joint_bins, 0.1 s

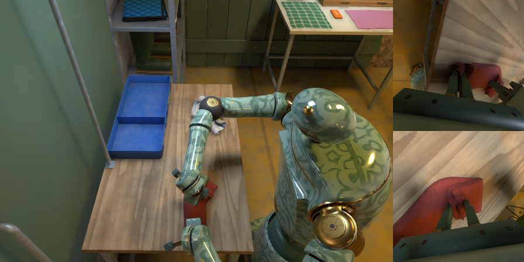R joints 107 2 -108 83 -117 118 -113, 454 -31 829, -19 -36 -91, -41 -81 41, 28. L joints 68 48 -62 114 106 -88 90, 482 127 819, 5 -46 -88, 10 -88 47, 6. Torso joints 214. Base. Camera 474 552 1796, 0 -69 -72, -100 -1 1

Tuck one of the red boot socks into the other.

130 131 132 130 129 128 132 65 128 128 128 128 128 128 128 18 128 128 128 128
